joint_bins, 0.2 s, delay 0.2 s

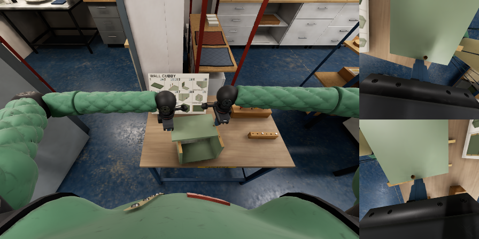R joints 71 55 -96 129 67 -81 -20, 547 -202 238, 0 -1 -100, 99 12 0, 0. L joints 63 39 -89 129 63 -91 7, 515 56 238, 0 1 -100, -99 -13 0, 0. Torso joints 890. Base. Head 0 54. Camera 137 -2 859, 57 0 -82, 0 -100 0

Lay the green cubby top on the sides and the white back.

126 132 126 130 125 129 125 1 125 125 126 129 124 127 134 0 128 128 128 128 128 128
